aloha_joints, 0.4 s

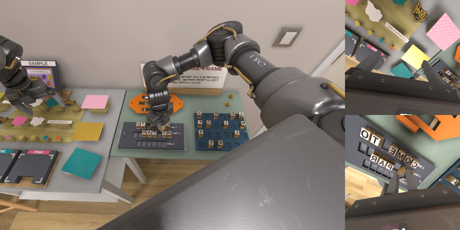R joints 81 23 -108 101 -71 -12 -28, 469 -169 84, -1 0 -100, 25 -97 0, 20. L joints 94 2 -133 30 -68 38 118, 701 236 205, 1 0 -100, -10 -100 0, 110. Torso joints 839. Base. Head -28 55. Camera 113 -34 717, 50 -27 -82, -47 -88 0
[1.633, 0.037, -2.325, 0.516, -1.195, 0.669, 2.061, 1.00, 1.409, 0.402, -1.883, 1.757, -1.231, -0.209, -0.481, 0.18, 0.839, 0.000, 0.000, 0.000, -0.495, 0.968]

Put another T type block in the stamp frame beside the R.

[1.633, 0.038, -2.323, 0.518, -1.196, 0.667, 2.061, 1.00, 1.444, 0.142, -1.942, 1.487, -1.173, -0.090, -1.156, 0.00, 0.839, 0.000, 0.000, 0.000, -0.495, 0.968]
